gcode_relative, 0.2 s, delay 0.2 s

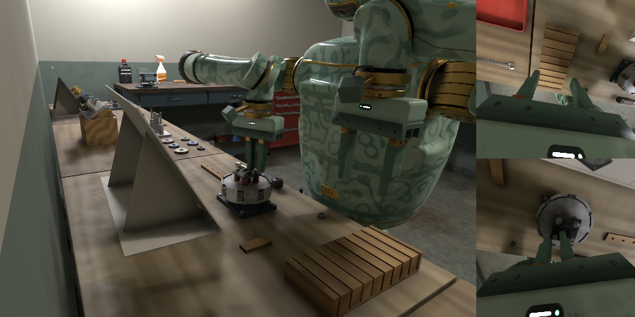R 372 -41 101, 0 1 -100, 41 -91 -1, 17. L 385 255 178, 1 0 -100, 0 -100 0, 60. Base. Camera 764 516 342, -50 -81 -31, -86 52 2

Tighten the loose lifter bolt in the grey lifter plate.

T1 G91 G1 X0.5 Y-0.3 Z-0.1 A-0.1 B0.1 C25.3 S16.9
